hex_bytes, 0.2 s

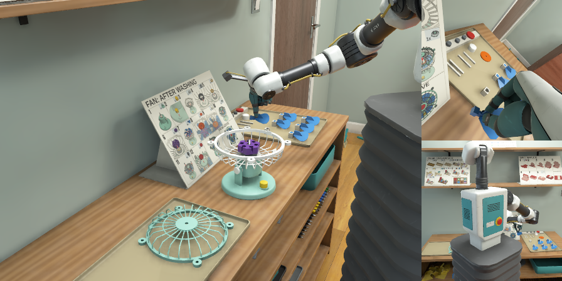R 156 491 1330, 2 100 9, 27 -9 96, 0, tips 15 41 124, 16 54 125, 6 45 62, -10 43 56, -22 42 51. Base. Camera 627, -1 41 91, 100 2 0

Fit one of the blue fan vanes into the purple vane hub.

89562A6EA7F48236BAFFF800800800800800800800800800800800800800800800800800800
